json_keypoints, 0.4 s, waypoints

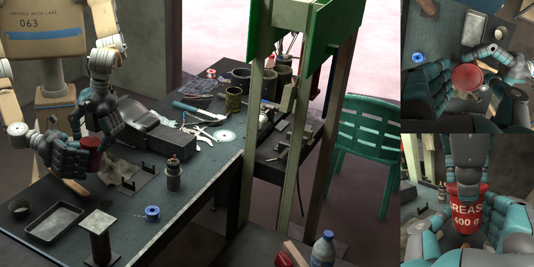R 721 138 165, 50 85 -15, 86 -47 21, 69, tips 0 -49 180, 43 46 183, 14 46 183, -14 46 183, -43 46 183. L 716 163 243, 13 -21 -97, -49 -87 12, 79, tips 0 55 180, 43 -50 184, 14 -50 184, -14 -50 184, -43 -50 184. Camera 2074 192 1094, -82 21 -53, 23 97 2
{"right": {"points": [660.9, 36.2, 183.2, 683.0, 159.3, 155.9, 759.4, 117.4, 174.4], "thumb": [0.0, -48.9, 179.7], "index": [42.7, 46.0, 183.4], "middle": [14.2, 46.0, 183.4], "ring": [-14.2, 46.0, 183.4], "little": [-42.7, 45.9, 183.4]}, "left": {"points": [699.9, 188.1, 359.5, 691.5, 120.2, 249.1, 739.7, 206.0, 237.2], "thumb": [0.0, 54.9, 180.4], "index": [42.7, -50.0, 183.5], "middle": [14.2, -50.1, 183.5], "ring": [-14.2, -50.1, 183.5], "little": [-42.7, -50.0, 183.5]}}

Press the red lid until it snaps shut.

{"right": {"points": [661.1, 36.2, 183.1, 689.7, 155.8, 157.3, 753.3, 121.0, 172.8], "thumb": [0.0, -22.6, 174.0], "index": [42.7, 32.3, 181.5], "middle": [14.2, 32.3, 181.5], "ring": [-14.2, 32.3, 181.5], "little": [-42.7, 33.3, 181.5]}, "left": {"points": [699.7, 188.9, 362.7, 695.0, 127.5, 251.5, 735.9, 200.3, 241.4], "thumb": [0.0, 47.2, 180.4], "index": [42.7, -46.6, 183.4], "middle": [14.2, -46.4, 183.4], "ring": [-14.2, -46.6, 183.4], "little": [-42.7, -46.6, 183.4]}}
